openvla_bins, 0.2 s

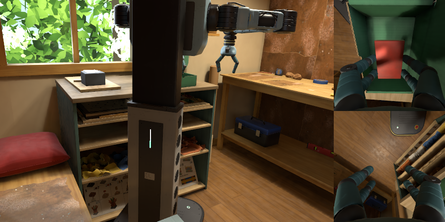R 335 -231 1402, -4 96 29, -95 -13 29, 65, tips 19 -41 131, 19 40 132, -19 40 131, -19 -41 131. L 68 -263 1666, -4 96 28, -59 -25 77, 50, tips 19 33 131, 19 -33 131, -19 -33 131, -19 33 131. Base. Camera 1180, 4 -96 -29

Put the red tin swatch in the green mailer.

128 128 128 128 128 128 149 128 128 128 128 128 128 128 128 128 128 128 128 127 155 137 128 128 128 80 128 128 128 128 128 128 128 128 128 128 128 128 128 128 128
